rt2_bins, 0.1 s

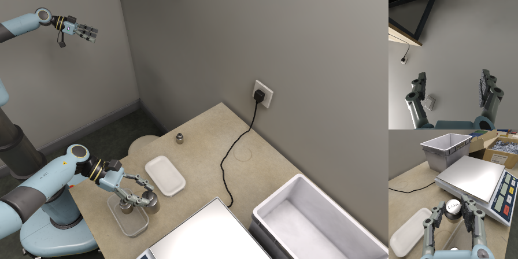R 290 -556 1026, 52 -70 -49, -80 -60 0, 36. L 525 301 1019, 73 -49 -48, 40 87 -29, 104. Camera 170 -936 1803, 38 50 -78, 80 -61 1

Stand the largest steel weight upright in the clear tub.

0 123 129 127 128 128 128 197 128 128 128 128 128 128 0
